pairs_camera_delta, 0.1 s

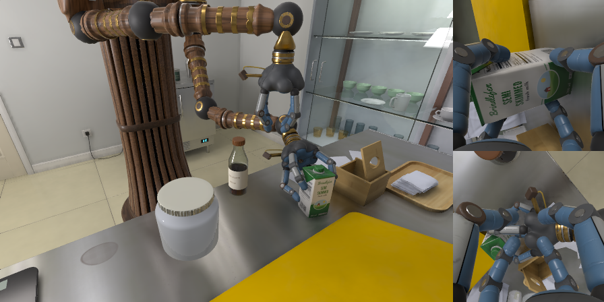R 155 -83 748, 1 89 46, 85 -24 46, 45, tips 0 -32 179, 32 0 179, 0 32 179, -32 0 179. L 262 117 733, 13 76 -64, -73 51 45, 83, tips 0 52 177, 51 4 178, -7 -51 177, -51 -3 178. Camera 508, -1 -89 -46

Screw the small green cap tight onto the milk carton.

R: position x=+0 y=+0 z=+0 grip=-1 thumb thumb_x=+0 thumb_y=+0 thumb_z=+0 index index_x=+0 index_y=-1 index_z=+0 middle middle_x=+1 middle_y=+0 middle_z=+0 ring ring_x=+0 ring_y=+0 ring_z=+0 | L: position x=+0 y=-1 z=+0 rotation rx=-0.1 ry=+0.0 rz=+0.0 grip=-15 thumb thumb_x=-1 thumb_y=-12 thumb_z=-3 index index_x=-19 index_y=-9 index_z=-7 middle middle_x=+12 middle_y=+16 middle_z=-5 ring ring_x=+18 ring_y=+8 ring_z=-6
